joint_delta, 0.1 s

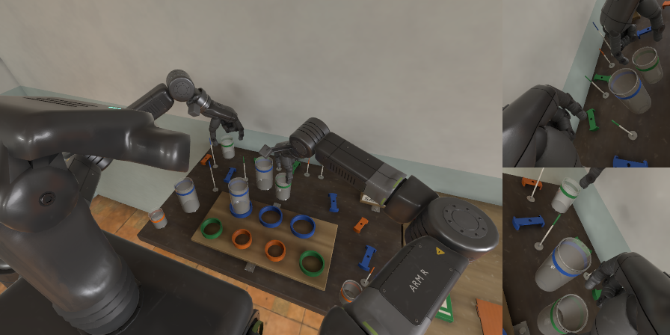R joints 94 33 -83 98 74 -63 28, 537 -44 116, 0 0 -100, 77 64 0, 40, tips 15 9 125, 15 85 126, 6 44 75, -10 41 66, -21 39 59. L joints 87 41 -61 88 87 -77 -5, 559 151 177, -1 -1 -100, -64 77 0, 45, tips 15 -5 124, 15 -88 125, 6 -44 74, -10 -40 66, -22 -40 59. Torso joints 252. Base. Camera -5 -198 652, 66 32 -68, 39 -92 -6

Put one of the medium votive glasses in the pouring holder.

R500500500500500500500501t500500500i500500500m501500500r500500500l500500500 L509471507366509496389500t500500500i500499500m500500500r500500500l501501501 B500500500
